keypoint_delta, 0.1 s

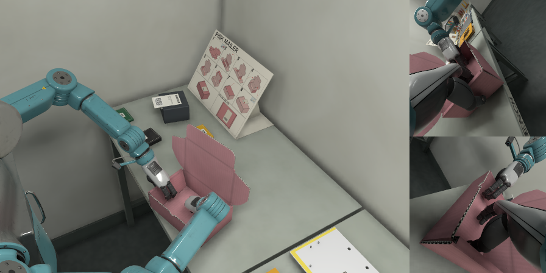R -7 1020 755, 22 96 19, -64 -1 77, 59, tips 14 14 124, 18 90 125, 4 84 125. L -135 1010 850, 14 98 12, -74 3 67, 19, tips 15 -34 123, 21 -68 125, 4 -69 124. Base. Camera 1037, 0 66 75, 100 0 0

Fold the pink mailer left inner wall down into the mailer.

R501517499503500489497504496t501498501i503497501m500500500 L496503505521500480493499506t503477490i499520494m500510497 B500500500
